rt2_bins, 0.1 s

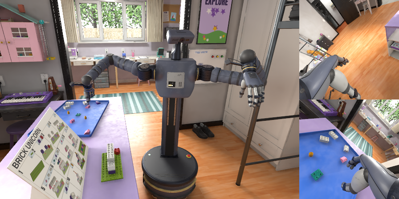R 104 -668 101, 1 0 -100, -94 -35 -1, 51, tips 15 14 124, 24 79 126, 6 80 126, -10 40 66, -21 39 60. L 526 308 303, 0 0 -100, -100 0 0, 96, tips 15 12 123, 21 -106 124, 4 -106 125, -13 -107 122, -28 -104 102. Base. Camera 1350 -124 614, -93 -5 -36, -5 100 0

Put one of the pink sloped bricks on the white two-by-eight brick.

0 118 122 126 128 129 114 121 128 128 128 128 128 128 128 128 128 128 128 128 128 128 128 128 128 128 128 128 128 0 128 128 128 128 128 128 128 128 128 128 128 128 128 128 128 128 128 128
